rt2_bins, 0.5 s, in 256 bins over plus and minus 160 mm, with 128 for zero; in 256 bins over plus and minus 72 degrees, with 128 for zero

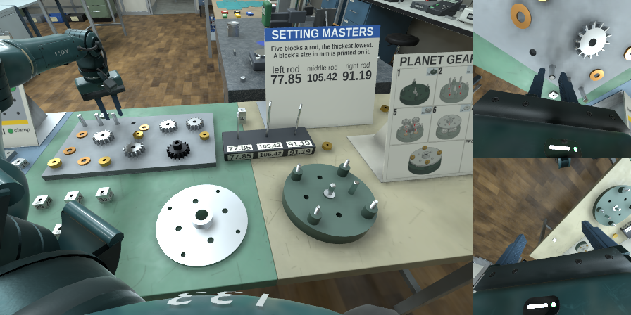R 382 -291 334, 0 0 -100, 0 100 0, 110. L 429 685 58, 3 8 -100, -90 44 1, 28. Base. Head 30 43. Camera 101 42 442, 63 37 -69, 51 -86 0

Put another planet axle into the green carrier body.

0 128 128 128 128 128 128 0 128 128 125 128 128 128 254 128 128 128 128 128
